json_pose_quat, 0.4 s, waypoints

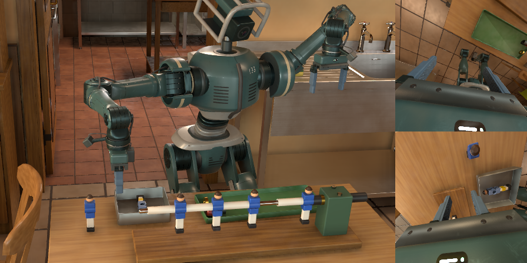R 448 -544 183, 1 0 -100, -97 23 -1, 46. L 345 234 372, 0 0 -100, 0 -100 0, 110. Base. Camera 1870 -972 984, -83 39 -39, 41 91 5
{"right": {"position": [0.448, -0.544, 0.183], "rotation": [0.006, -0.622, 0.783, -0.003], "gripper": 0.046}, "left": {"position": [0.345, 0.234, 0.372], "rotation": [0.000, 1.000, 0.001, 0.000], "gripper": 0.110}, "base": [0.000, 0.000, 0.000]}

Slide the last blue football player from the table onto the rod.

{"right": {"position": [0.380, -0.611, 0.172], "rotation": [0.004, -0.622, 0.783, -0.002]}}
